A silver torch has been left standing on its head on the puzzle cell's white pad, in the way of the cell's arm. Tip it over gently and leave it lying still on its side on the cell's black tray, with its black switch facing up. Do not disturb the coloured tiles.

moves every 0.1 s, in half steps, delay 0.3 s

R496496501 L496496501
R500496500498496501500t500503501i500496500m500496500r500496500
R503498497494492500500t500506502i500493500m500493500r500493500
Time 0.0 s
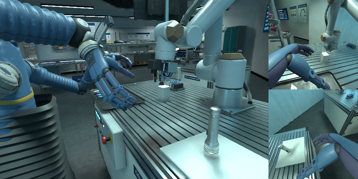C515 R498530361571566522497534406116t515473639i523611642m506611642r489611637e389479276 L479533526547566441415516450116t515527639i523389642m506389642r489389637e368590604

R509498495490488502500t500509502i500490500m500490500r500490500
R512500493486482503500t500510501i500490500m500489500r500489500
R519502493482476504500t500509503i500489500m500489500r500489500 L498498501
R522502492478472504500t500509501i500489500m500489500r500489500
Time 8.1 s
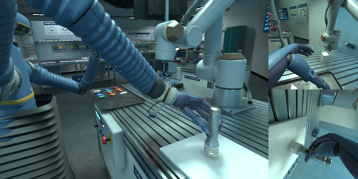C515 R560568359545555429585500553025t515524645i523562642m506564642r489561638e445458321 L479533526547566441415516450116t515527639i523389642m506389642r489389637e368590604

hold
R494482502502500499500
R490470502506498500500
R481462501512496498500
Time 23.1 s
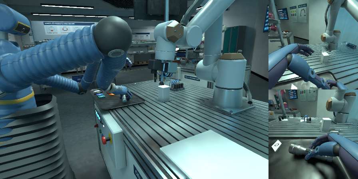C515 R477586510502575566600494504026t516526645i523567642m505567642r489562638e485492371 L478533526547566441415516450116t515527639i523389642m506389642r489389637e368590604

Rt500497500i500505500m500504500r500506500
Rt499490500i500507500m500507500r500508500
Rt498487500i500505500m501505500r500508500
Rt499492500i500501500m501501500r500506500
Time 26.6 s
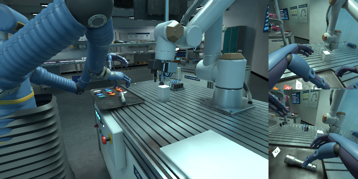C515 R475563499511580560598480508064t515502643i523582642m506582642r489583637e475471360 L470533531547566441415516450116t515527639i523389642m506389642r489389637e360590609

R492522501493496488500t500494499i500500501m500499501e519538527 L470496518
R494510500495498493500e512524515 L484496508
Rm500501500 L492496501
Ri500501500
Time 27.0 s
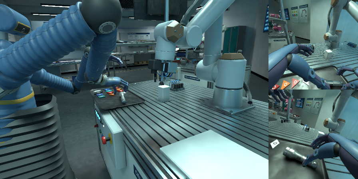C515 R473572501522582553593466514057t515507644i523578642m506579642r490580637e479476371 L460533538548565441415517450116t515527639i523389642m506389642r489388637e348590614

hold
hold
hold
hold
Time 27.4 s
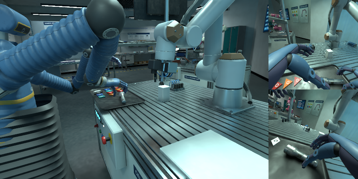C515 R472574501524583551592464515060t515504644i523578643m506579642r489580637e481478372 L458533540547565441415516450116t515527639i523389642m506389642r489388637e345590615

R502498495 L499494496
hold
hold
L499496496
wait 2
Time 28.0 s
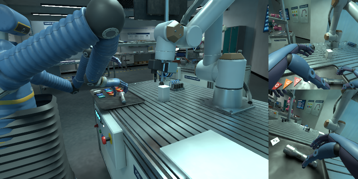C515 R472574500524583551592464515060t515504644i523579643m506579642r489580637e481478372 L458533540547566441415516450116t515527639i523389642m506389642r489388637e346590615

R501506502t500502500i500496500m500497500r500497500
R503514507t500504500i500495500m500495500r500495500
R506524515i500495500m500495500r500495500
R509528518t500504500i500494500m500495500r500495500
R509530518t500505501i500495500m500495500r500495500
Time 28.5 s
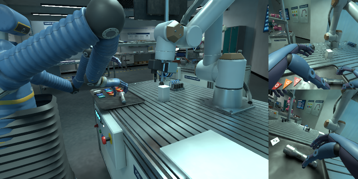C515 R473574501524583551592464515059t515504644i523578643m506579642r490579637e481479372 L458533539547566441415516450116t515527639i523389642m506389642r489388637e346590615

R508528516t500505500i500495499m500495500r500495500e514536527
R505524513t500505500i500498500m500496500r500496500e515544518
R504518511t500504500i500498500e513544512
R503514507499500498500t500506501i500496500m500498500e511534511
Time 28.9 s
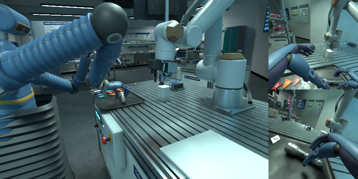C515 R474580504524583551592464515047t515509644i523570643m506572642r490572637e483482378 L458533539547566441415516450116t515527639i523389642m506389642r489388637e346590615

R504510505t500501500i500499500m500499500e508526505
Re505516502
hold
hold
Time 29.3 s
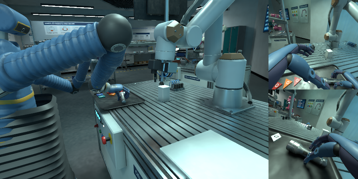C515 R476585507524583550592464515037t515515644i523567642m506568642r490569637e486489380 L458533539547566441415516450116t515527639i523389642m506389642r489388637e345590615

Rt499502500i500498500m500498500r500498500
Rt499505500i500495500m500495500r500495500
Ri500495500
Rt500505500i500495500m500495500r500495500
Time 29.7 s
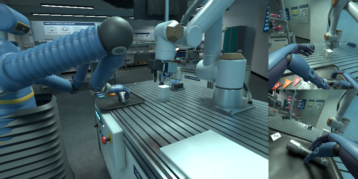C515 R476586508525583550592463515036t515516644i523567642m506567642r490568637e486491380 L458533539547566441415516450116t515527639i523389642m506389642r489388637e345590615

Rt501506501i500496499m500498500r500494500
Rt501522500i499489496m500495498
Rt502539496i498482492m500491495r500495498
Rt503544494i497479491m500489494r500494497
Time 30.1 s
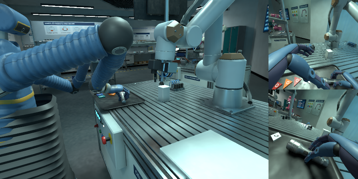C515 R476586508525583550592463515029t514519644i523563643m506563642r490563637e486491380 L458533539547566441415516450116t515527639i523389642m506389642r489388637e345590615

Rt503543494i497478491m500487495r500493497
hold
hold
hold
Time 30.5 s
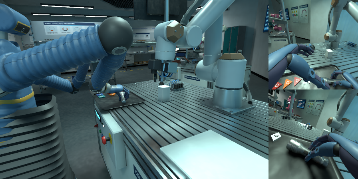C515 R476586508525583550592463515025t515523644i523562642m506563642r489563638e486491380 L458533539547566441415516450116t515527639i523389642m506389642r489388637e345590615

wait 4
R498496501
hold
hold
hold
R499492498500500504500
R502488499500500511500
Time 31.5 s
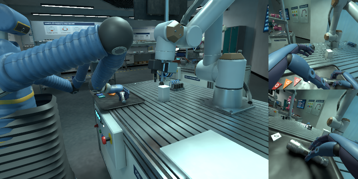C515 R476586508525583551592463515024t515523644i523562642m506563643r489562638e486491380 L458533539547566441415516450116t515527639i523389642m506389642r489388637e345590615

R504484499498500518500
R504482499496498523500
R506484498494498528500m499486494r501492497
R506488498494498530500e490484474
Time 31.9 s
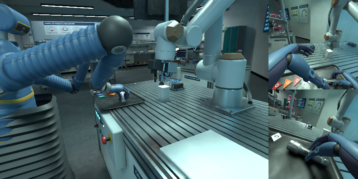C515 R476585508522584550593466515024t515523644i523561642m506563643r489562638e486490379 L458533539547566441415516450116t515527639i523389642m506389642r489388637e345590615

R506492500495498532500e493490475
R506496500493498533500
R508494499495498532500
R506496498494498530500
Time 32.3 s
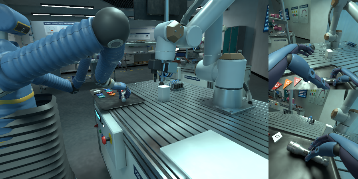C515 R476583508505588547597485517023t515523644i523560642m505563643r489562638e484485374 L458533539547565441415516450116t515527639i523389642m506389642r489388637e346590615

R504498499495498527500
R504496500496498523500
R504498499496498519500
R504498499499498513500
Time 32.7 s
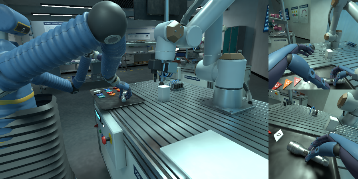C515 R477584508484589543598509519023t515523644i523560642m505562643r489562637e482482371 L458533539547566441415516450116t515527639i523389642m506389642r489388637e346590615

R501498497498500507500
hold
hold
hold
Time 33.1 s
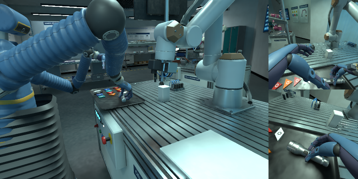C515 R477584508471586541595523520023t515523644i523560642m505563643r489562637e481480370 L458533539547566441415516450116t515527639i523389642m506389642r489388637e346590615

R497498499501500497500t502542494i497480492m501486493r501493497
R497502499502500493500
R497504499502500493500
R497504499502500495500
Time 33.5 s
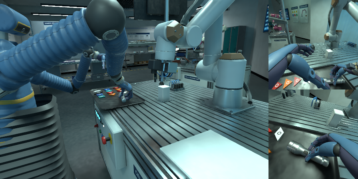C515 R477584508470586541595524519023t515523644i523560642m505563643r489562638e481479370 L458533539547566441415516450116t515527639i523389642m506389642r489388637e346590615

R497504497
R499506496
R499506498
R497496499
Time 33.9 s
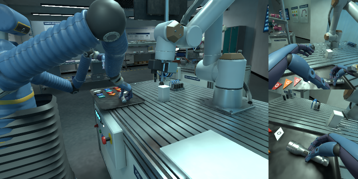C515 R477585508474587542596520520023t514523644i524560642m506563643r490563638e481481371 L458533539547566441415516450116t515527639i523389642m506389642r489388637e346590615

hold
hold
R499498498t504542495i496481493
hold
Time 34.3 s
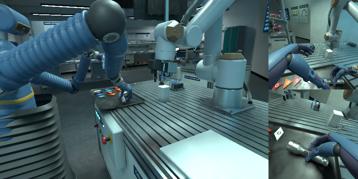C515 R477585508474587542596520520023t514523644i524560642m506563643r490563638e481481370 L458533539547566441415516450116t515527639i523389642m506389642r489388637e346590615

hold
Rt502525498i498488496m499491496r500495498
Rt500504499i500498499m500498499r500499500
Rt500499499i501500500m500501500r500501500
Ri500501500
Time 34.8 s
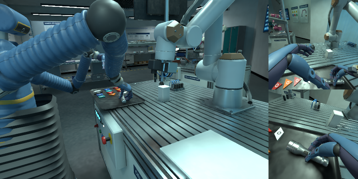C515 R477585508474587542596520520023t514524646i523560642m506563643r490563638e481481370 L458533539547566441415516450116t515527639i523389642m506389642r489388637e346590615

Rt500501500i500501500m500501500r500501500
Rt500500501i500501500m500501500r500501500
Rt500497501i500504500m500504500r500504500
Rt501493500i500508500m500506499r500506500
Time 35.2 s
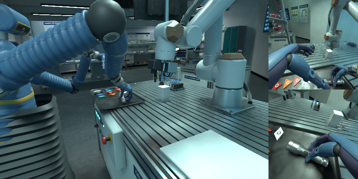C515 R477585508474587542596520520028t514520644i524561642m506564643r490564638e481481370 L458533539547566441415516450116t515527639i523389642m506389642r489388637e346590615

Rt501492499m500504499r500504500
Rt501496499i500503500
R499492498t500497500i499502501m500502500r500502499
R500484496t500495500i499505501m500505500r500506499
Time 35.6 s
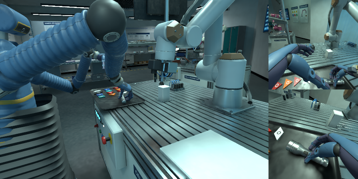C515 R477585508474587542596520520035t514517645i524566642m506568643r490568638e481481371 L458533539547566441415516450116t515527639i523389642m506389642r489388637e346590615

R503472490t500497500i500503500m500503500r500504500
R507458485t500495499i500505500m500505500r500505500
R508444482t500498500i500502500m500502500r500502500
R510430481t500495499i500505500m500505500r500505500e479468472
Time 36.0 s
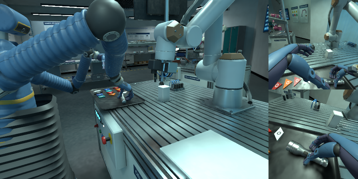C515 R477584508474587542596520520045t515511644i523571643m506572642r490572637e481480370 L458533539547566441415516450116t515527639i523389642m506389642r489388637e346590615

R510420481t500498500i500502500m500502500r500502500e475464469
R510416481t500495499i500505500m500505500r500505500e475466467
R507422485t500498500i500502500m500502500r500502500e477470472
R506432487t500495499i500505500m500505500r500505500e480476482
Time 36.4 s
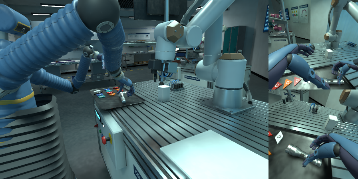C515 R479574505474587542596520519054t514507644i523576643m506576642r490577637e477474364 L458533539547566441415516450116t515527639i523389642m506389642r489388637e346590615

R503440492t500498500i500502500m500502500r500502500e484480487
R502450495t501495499i500505500m500505500r500505500e488484492
R500464496t501493499i500507500m500506500r500507500e494492496
R501480497m500506500
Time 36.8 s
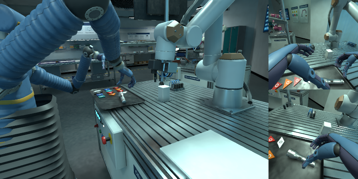C515 R481559502474587542596520519063t514503643i523580642m506581642r490581637e472467358 L458533539547566441415516450116t515527639i523389642m506389642r489388637e346590615

Rt500496499
hold
hold
hold
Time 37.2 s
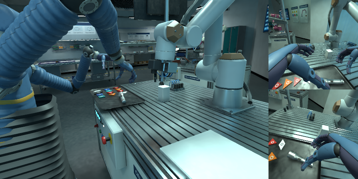C515 R481551501474587542596520519077t515495642i523588643m506587642r490589637e469464355 L458533539547566441415516450116t515527639i523389642m506389642r489388637e346590615

hold
hold
hold
hold
